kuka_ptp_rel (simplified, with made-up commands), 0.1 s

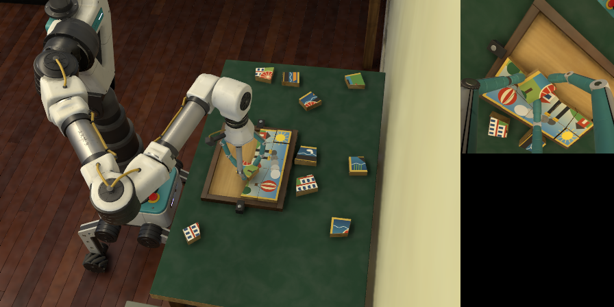R joints 76 55 -73 126 81 -97 -27, 506 -206 65, 2 0 -100, -10 99 0, 46, tips 0 -30 200, 24 13 199, -27 15 199. Torso joints 298. Base. Camera 777 -1129 1354, -20 59 -78, 98 19 -10

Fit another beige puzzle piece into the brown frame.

PTP_REL {A1 -0.41, A2 0.95, A3 -0.17, A4 0.62, A5 -0.26, A6 0.04, A7 -2.80}
GRIP(31.0)
